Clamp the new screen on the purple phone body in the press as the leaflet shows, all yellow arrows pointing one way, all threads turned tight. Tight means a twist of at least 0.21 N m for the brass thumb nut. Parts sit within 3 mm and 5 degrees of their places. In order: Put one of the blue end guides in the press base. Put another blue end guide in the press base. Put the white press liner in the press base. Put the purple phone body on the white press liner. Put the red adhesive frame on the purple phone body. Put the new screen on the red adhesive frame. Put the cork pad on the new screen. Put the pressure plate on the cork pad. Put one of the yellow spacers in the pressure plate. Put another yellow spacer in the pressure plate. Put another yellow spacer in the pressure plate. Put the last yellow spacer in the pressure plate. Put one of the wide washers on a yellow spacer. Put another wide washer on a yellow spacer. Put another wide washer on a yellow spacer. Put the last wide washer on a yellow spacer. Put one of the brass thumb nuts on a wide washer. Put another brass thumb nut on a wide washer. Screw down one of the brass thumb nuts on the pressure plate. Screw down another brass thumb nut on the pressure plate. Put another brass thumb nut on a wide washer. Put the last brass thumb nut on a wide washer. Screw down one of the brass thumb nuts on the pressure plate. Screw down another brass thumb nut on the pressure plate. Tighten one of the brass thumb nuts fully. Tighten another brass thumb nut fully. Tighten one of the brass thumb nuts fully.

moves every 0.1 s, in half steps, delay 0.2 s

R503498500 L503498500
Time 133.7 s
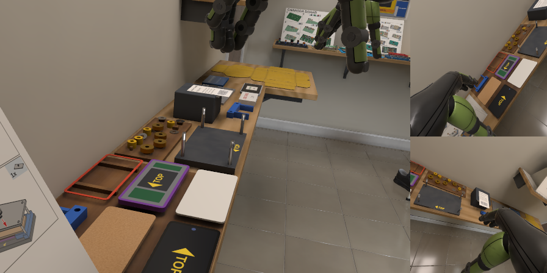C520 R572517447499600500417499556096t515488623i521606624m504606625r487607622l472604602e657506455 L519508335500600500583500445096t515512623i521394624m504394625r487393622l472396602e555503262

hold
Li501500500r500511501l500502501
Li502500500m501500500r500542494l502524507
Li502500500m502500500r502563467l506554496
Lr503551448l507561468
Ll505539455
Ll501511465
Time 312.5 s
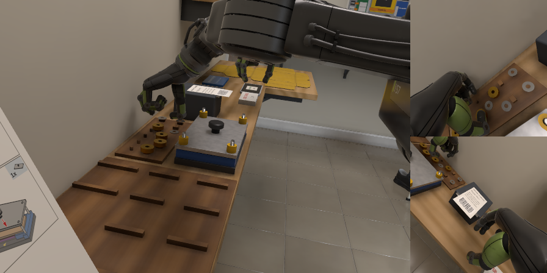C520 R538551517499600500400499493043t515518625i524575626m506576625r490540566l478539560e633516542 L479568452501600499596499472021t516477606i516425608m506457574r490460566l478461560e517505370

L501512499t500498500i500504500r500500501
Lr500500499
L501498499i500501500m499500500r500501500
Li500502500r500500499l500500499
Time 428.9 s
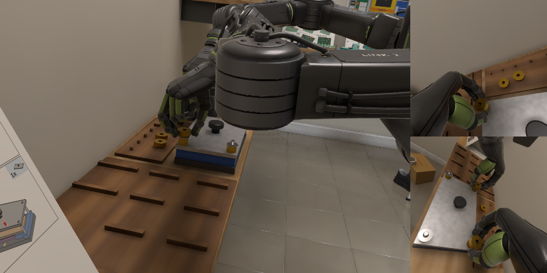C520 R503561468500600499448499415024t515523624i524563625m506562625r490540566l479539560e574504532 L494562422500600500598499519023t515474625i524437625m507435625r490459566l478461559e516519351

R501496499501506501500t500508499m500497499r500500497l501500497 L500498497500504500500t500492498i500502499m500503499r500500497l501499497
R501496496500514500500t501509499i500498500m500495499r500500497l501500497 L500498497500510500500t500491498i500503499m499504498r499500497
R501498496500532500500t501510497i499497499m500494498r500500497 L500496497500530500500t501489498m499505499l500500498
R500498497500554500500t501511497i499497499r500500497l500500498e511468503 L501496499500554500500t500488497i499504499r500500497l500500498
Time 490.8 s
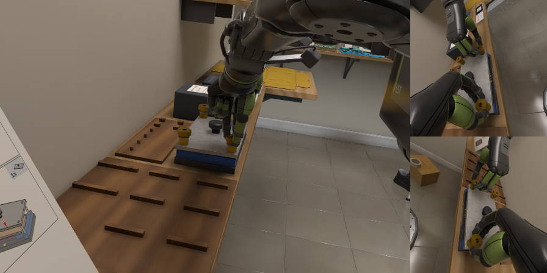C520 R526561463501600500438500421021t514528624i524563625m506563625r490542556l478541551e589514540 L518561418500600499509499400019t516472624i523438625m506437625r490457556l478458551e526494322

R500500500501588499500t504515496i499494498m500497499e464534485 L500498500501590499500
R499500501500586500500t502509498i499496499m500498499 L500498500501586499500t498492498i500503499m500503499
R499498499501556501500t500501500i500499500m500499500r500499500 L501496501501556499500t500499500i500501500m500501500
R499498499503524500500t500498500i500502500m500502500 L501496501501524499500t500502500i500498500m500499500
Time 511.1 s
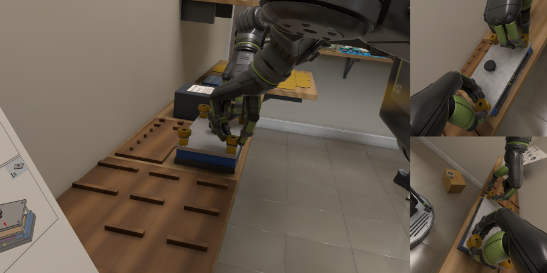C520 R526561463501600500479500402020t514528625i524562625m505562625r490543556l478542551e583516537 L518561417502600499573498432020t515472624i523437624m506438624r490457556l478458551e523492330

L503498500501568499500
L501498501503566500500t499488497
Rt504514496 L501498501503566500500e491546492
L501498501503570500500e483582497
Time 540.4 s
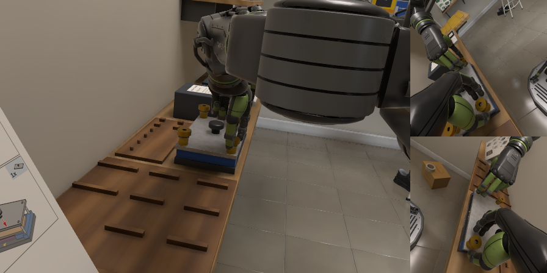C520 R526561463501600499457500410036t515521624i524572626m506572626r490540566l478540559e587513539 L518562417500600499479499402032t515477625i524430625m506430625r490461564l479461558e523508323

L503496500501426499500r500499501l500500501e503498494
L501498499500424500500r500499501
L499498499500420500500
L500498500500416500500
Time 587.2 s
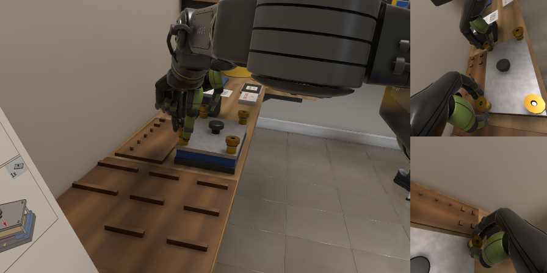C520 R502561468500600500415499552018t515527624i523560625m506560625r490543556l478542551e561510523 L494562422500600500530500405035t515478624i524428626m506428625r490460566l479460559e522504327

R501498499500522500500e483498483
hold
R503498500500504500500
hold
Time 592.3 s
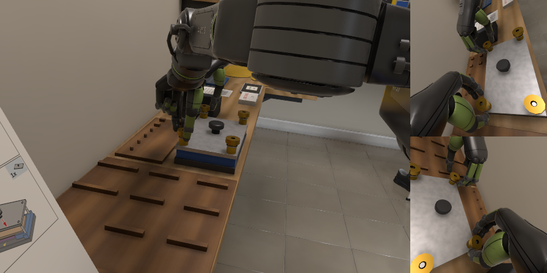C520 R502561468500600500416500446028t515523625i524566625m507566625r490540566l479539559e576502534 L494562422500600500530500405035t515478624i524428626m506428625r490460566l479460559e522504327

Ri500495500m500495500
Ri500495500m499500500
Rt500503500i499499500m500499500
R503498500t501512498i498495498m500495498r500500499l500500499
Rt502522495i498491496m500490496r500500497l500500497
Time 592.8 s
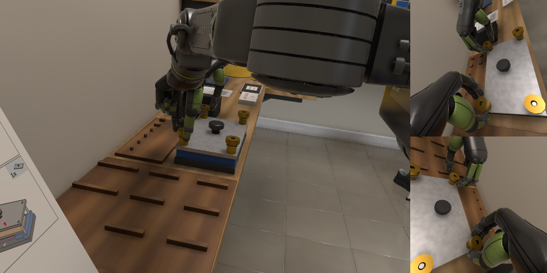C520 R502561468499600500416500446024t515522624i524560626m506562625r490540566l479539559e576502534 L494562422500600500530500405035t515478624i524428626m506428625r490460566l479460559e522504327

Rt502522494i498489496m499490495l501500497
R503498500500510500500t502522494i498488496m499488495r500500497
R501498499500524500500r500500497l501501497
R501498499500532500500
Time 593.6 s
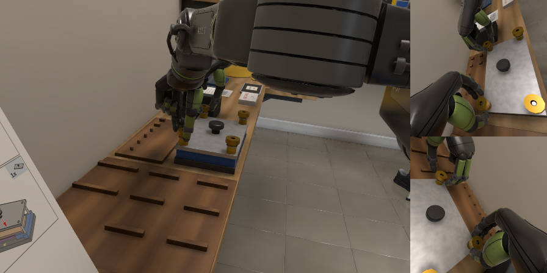C520 R502561468500600500405500467019t512526624i524558625m507561626r490540560l479539554e576502533 L494562421500600500530500405035t515478624i524428626m506428625r490460566l479460559e522504327

R501498504501532501500e484492488
R503498503500526500500t509529489i497488495r499501499l500501499
R503496503500518500500m496481491r499501499l500501499
R501496501500514500500
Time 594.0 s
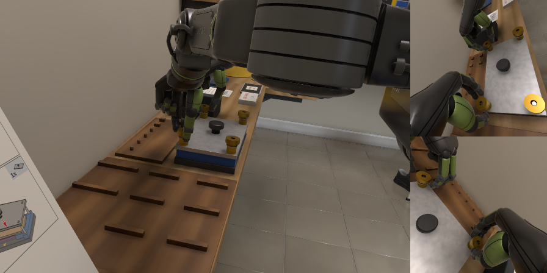C520 R502561467499600500401499490017t511527624i525556624m509562625r491541557l479540552e573501531 L494562421500600500530500405035t515478624i524428626m506428625r490460566l479460559e522504327

R501498504501512499500t511528489m497480490r500501499l500501499
R501496504501512499500
R501496501500512500500t511528490m503484492r500502499
R501496501500512500500
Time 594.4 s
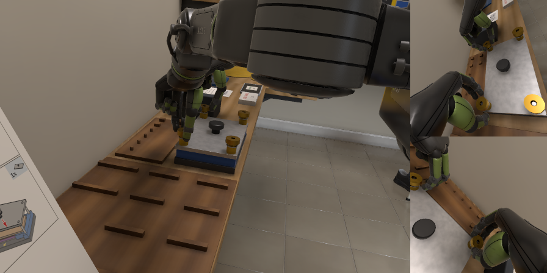C520 R503561468500600500400500499015t511528623i525557625m502560625r490542556l478542551e572501530 L494562422500600500530500405035t515478624i524428626m506428625r490460566l479460559e522504327

R501496501500512500500i496486494m502483492
R501498499500512500500
R501498499500512500500
R503498497501510499500t511528490m498482491
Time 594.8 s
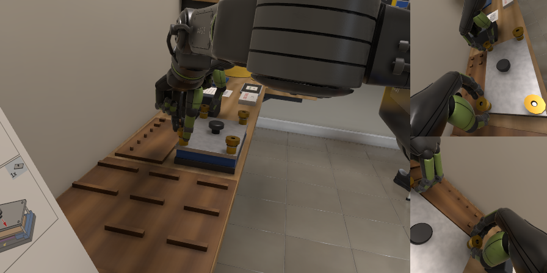C520 R502561468499600500400499508017t512528623i526557625m507561626r490543556l478542550e570501530 L494562422500600500530500405035t515478624i524428626m506428625r490460566l479460559e522504327

R503498497501510499500
R501498499500512500500t513528490
R503498500500512500500
R503496500500512500500
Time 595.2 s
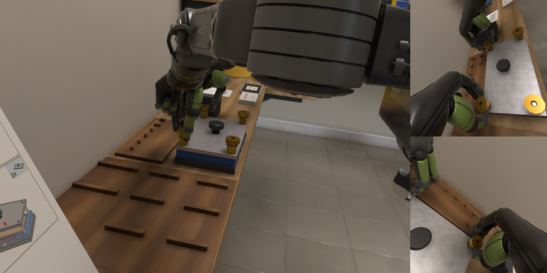C520 R502561468500600500401500515016t511528623i526557625m506561626r490543556l478542550e569501528 L494562422500600500530500405035t515478624i524428626m506428625r490460566l479460559e522504327

R501498499500498500500t514529489
hold
hold
hold
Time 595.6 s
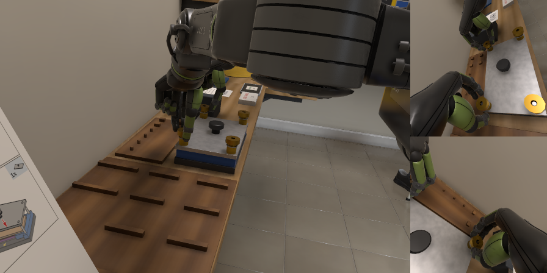C520 R502561468500600500401500517016t512528624i526557625m506561626r490543556l478542550e568501528 L494562422500600500530500405035t515478624i524428626m506428625r490460566l479460559e522504327

hold
Rt514529489i495485494
R501498499500506500500
R501498499500518500500
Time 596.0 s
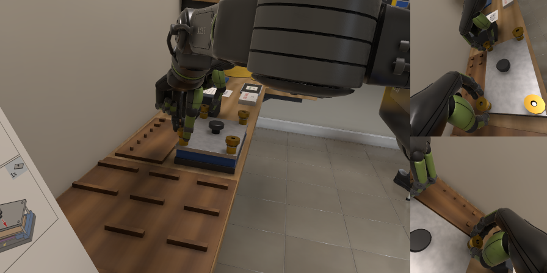C520 R502561468500600500401500517016t513528624i526557625m506561626r490543556l478542550e568501528 L494562422500600500530500405035t515478624i524428626m506428625r490460566l479460559e522504327

R501498499500524500500
hold
R503498500500506500500
hold
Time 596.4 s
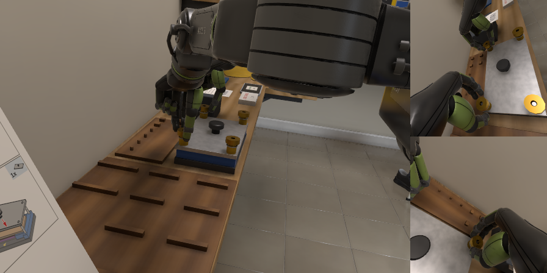C520 R502561468500600500404500527017t514527624i526557625m506561626r490543556l478542550e566501527 L494562422500600500530500405035t515478624i524428626m506428625r490460566l479460559e522504327

hold
hold
hold
Rt513529489i494484493m500481490
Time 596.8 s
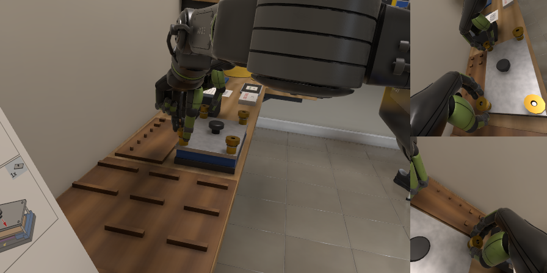C520 R502561468499600500404500528017t514527624i526557625m506561626r490543556l478542550e566501526 L494562422500600500530500405035t515478624i524428626m506428625r490460566l479460559e522504327

R503498500
hold
Ri496482492m496482491
hold
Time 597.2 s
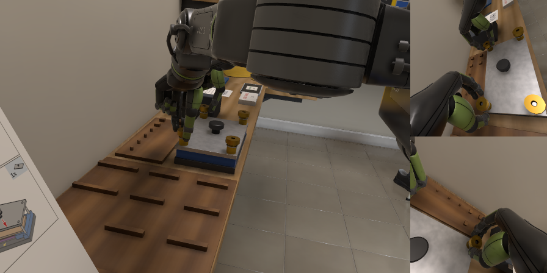C520 R502561469500600500404500528019t517526624i523560626m510560625r490543556l478542550e566501527 L494562422500600500530500405035t515478624i524428626m506428625r490460566l479460559e522504327

hold
hold
R503498497
hold
hold
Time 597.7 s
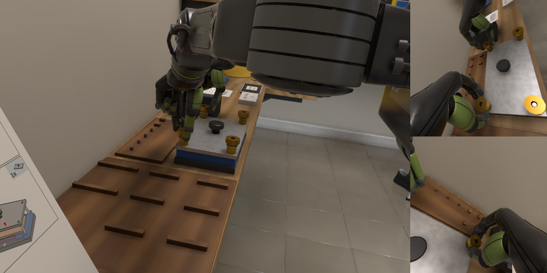C520 R502561469500600500404500528019t519526624i524560626m510559625r490543556l478542550e567501527 L494562422500600500530500405035t515478624i524428626m506428625r490460566l479460559e522504327

R501498496
R501498499t507531488i497482492m495483491
hold
hold
Rm499488493
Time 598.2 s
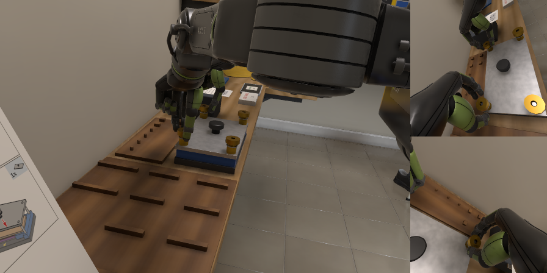C520 R502561469500600500404500528019t519526624i524560626m509558625r490543556l478542550e567501527 L494562422500600500530500405035t515478624i524428626m506428625r490460566l479460559e522504327

hold
R501498499500500500500
Rt505531488m499489494
hold
hold
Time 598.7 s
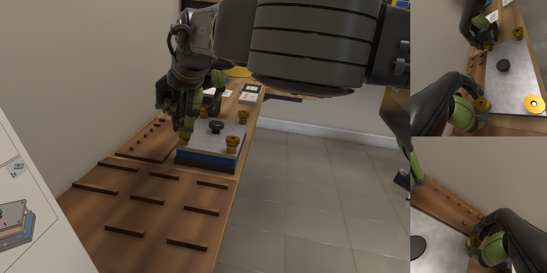C520 R502561469500600500404500528017t519526624i525560626m506557624r490543556l478542550e567501527 L494562422500600500530500405035t515478624i524428626m506428625r490460566l479460559e522504327

R503498494501504501500t503520494i496488496m500493497
R503498491501508501500t501505499i499497499m501498499
R503498491500512500500t501498500i501501500m501501500
R504498493500516500500t502496500i501503500m500503500
R504498493500518500500t502494500i500508500m500508500r500499501l500500501
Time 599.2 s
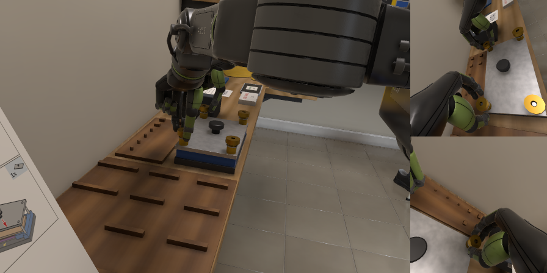C520 R502561469499600500405499530019t517526624i524561626m505558624r490543556l478542550e566501526 L494562422500600500530500405035t515478624i524428626m506428625r490460566l479460559e522504327

R503498494500520500500t499492500i500512499m500513500r500498504l500498504
R503498497500520500500t497498500i499509499m501513500r500499503l501497504
R501498499500520500500t497502500i499504499m500507500r500498506l500499504
R501498501500516500500i499500500m500501500r500499504l500500502
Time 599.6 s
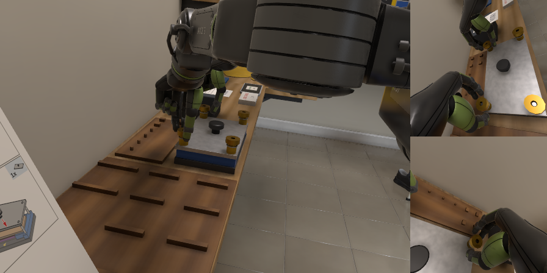C520 R503561468499600500409500542033t519520624i525569626m506566624r490542557l478541552e563501524 L494562422500600500530500405035t515478624i524428626m506428625r490460566l479460559e522504327

R501498501501512499500t499502500r500500504l500500502
Rr500500502
R501498499m500499501r500500502l501500502
Rr500500502
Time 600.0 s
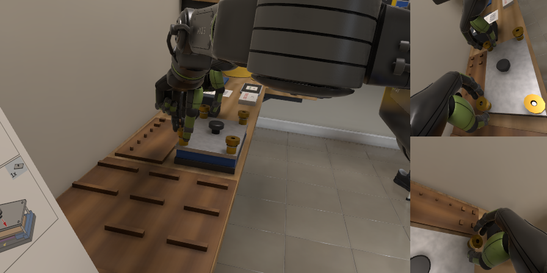C520 R502561468500600500415500553037t516521624i524573625m506573625r490541563l478540556e561501522 L494562422500600500530500405035t515478624i524428626m506428625r490460566l479460559e522504327

Rr500500502l500500502
hold
R503498500
Rt500504500i500496500m500495500l501500501
hold
Rt500504500i500496500m500495500
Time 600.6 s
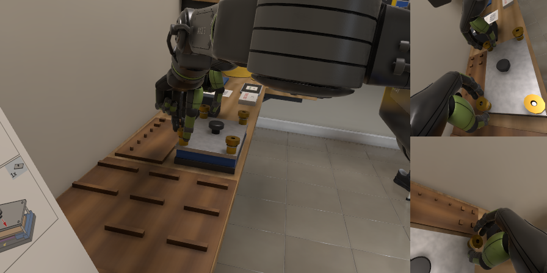C520 R503561468500600500416500554036t515521624i524572625m506572625r490541566l478539559e560501521 L494562422500600500530500405035t515478624i524428626m506428625r490460566l479460559e522504327

Rt500504500i500496500m500495500
Rt499504500i500496500m500495500
Rt499504500i500496500m500494500
Rt500499500i500495500m500499499
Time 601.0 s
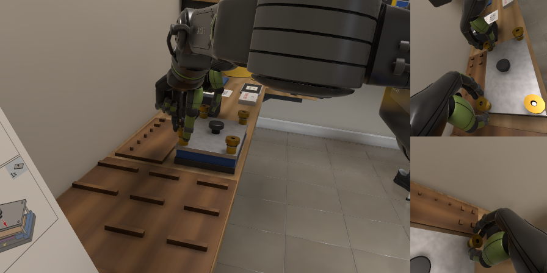C520 R503561468500600500416500554026t516526624i524567625m506566626r490541566l479539559e560501521 L494562422500600500530500405035t515478624i524428626m506428625r490460566l479460559e522504327

hold
Ri500495500
R503498500t500508498i499498499m500496499
Rt501518496i498494498m500491498r500500497l500500498
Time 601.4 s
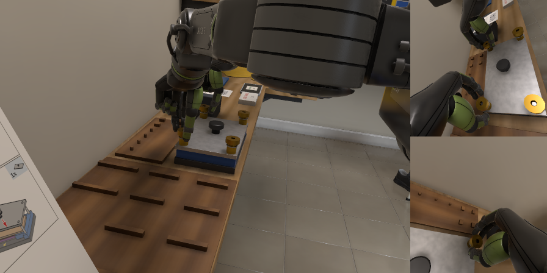C520 R502561468500600500416500554023t515525625i524562625m506564625r490541566l479539559e560501521 L494562422500600500530500405035t515478624i524428626m506428625r490460566l479460559e522504327

Rt502524493i498490496m500488496
R503498500500504500500i498489496r500500497l500500497
R503498500500514500500t501522493m500488495r500500497
R503498500500526500500r500500497l501501498
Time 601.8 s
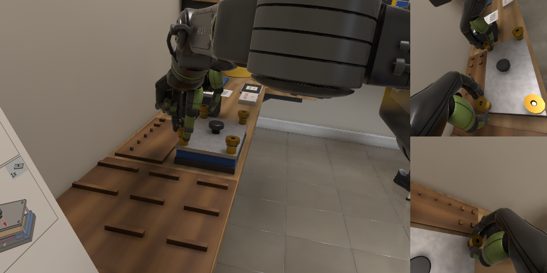C520 R503561468500600500416500554019t516529624i524562625m506563626r490541564l479539557e560501521 L494562422500600500530500405035t515478624i524428626m506428625r490460566l479460559e522504327

R503498500501532501500t501521493r500500497l501501498e478494476
R503498500501534501500t503524491i498489496m498486493r500500497l500501498
R504498501500534500500t505527490i498488496m498484493l500500498
R504498501500532500500t507530488i498487495m498482491r500501497l500500498
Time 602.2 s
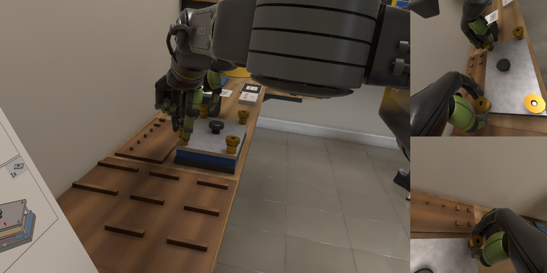C520 R502561468499600500427499569018t513529624i524561625m507564626r490541560l479540555e557501518 L493562421500600500530500405035t515478624i524428626m506428625r490460566l479460559e522504327

R503498500500498500500t508529489m499481491l500501498
R503498500500484500500
Rt510529489r499501499l500501499
hold
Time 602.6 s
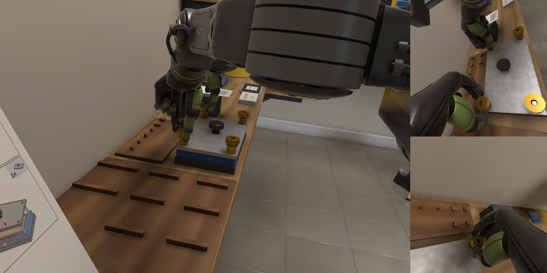C520 R502561468499600500434499575017t512529624i525559624m505564626r490541557l479541552e555501515 L493562421500600500530500405035t515478624i524428626m506428625r490460566l479460559e522504327

hold
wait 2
R503498500500518500500
R503498500500530500500
R503498500500522500500t509530488m500481491r500501499l500500499
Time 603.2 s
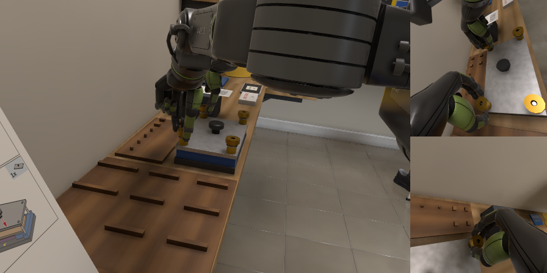C520 R502561468499600500434499575017t513529624i525559624m505564625r490542557l478542552e555501516 L494562422500600500530500405035t515478624i524428626m506428625r490460566l479460559e522504327

hold
hold
R503498500500502500500t511529489i496488496
hold
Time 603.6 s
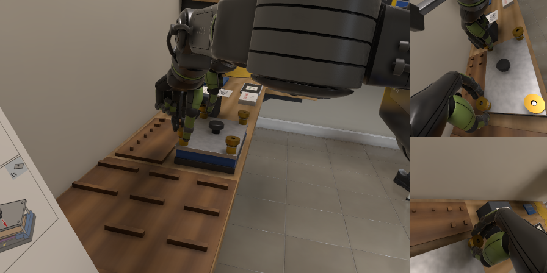C520 R502561468499600500444499583017t512530624i525559624m505564625r490543556l478542551e553502513 L494562422500600500530500405035t515478624i524428626m506428625r490460566l479460559e522504327

R503498500500504500500e497492494
R503498500500514500500e493486487
R503498500500526500500t512529488e485482475
R503498500500520500500
hold
